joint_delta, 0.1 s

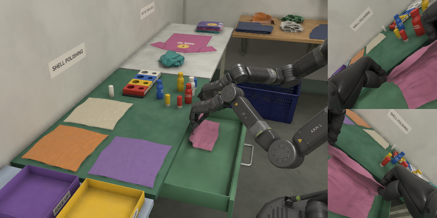R joints 37 27 -41 96 13 -65 39, 580 -149 802, 20 2 -98, 97 9 20, 0, tips 16 36 123, 22 48 125, 4 47 124, -12 52 121, -28 90 109. L joints 39 12 -42 93 4 -72 39, 578 50 819, 20 -3 -98, -97 10 -21, 0, tips 15 -41 124, 22 -52 126, 2 -47 124, -13 -47 122, -28 -49 109. Torso joints 270. Base. Camera 359 1196 1553, 27 -82 -50, -95 -30 -1

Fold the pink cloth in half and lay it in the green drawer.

R500492497468492528496500t500508498i499492497m501498499r500500500l501500500 L501496499470496526499500t506459476i496527486m503509495r500500500l500499500 B500500500
